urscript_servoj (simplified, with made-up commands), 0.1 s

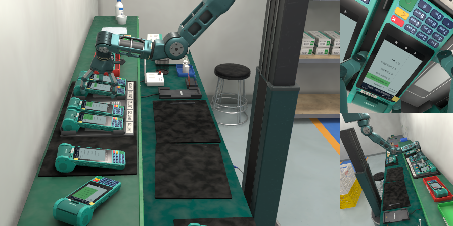R joints -2 34 68 -42 -93 -90, 600 -64 225, 17 -3 -99, 1 100 -3, 112, tips 0 -59 156, 58 34 153, -58 34 152. Torso joints 813. Base. Camera 459 1531 906, -9 -89 -44, -100 8 3
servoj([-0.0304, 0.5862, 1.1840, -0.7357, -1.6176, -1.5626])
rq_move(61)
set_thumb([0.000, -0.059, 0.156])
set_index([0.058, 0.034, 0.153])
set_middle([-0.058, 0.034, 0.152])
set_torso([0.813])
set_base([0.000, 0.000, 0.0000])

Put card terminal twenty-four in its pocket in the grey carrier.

servoj([-0.0308, 0.5855, 1.1819, -0.7373, -1.6156, -1.5603])
rq_move(86)
set_thumb([0.000, -0.031, 0.153])
set_index([0.045, 0.026, 0.153])
set_middle([-0.044, 0.025, 0.153])
set_base([0.000, 0.000, -0.0003])
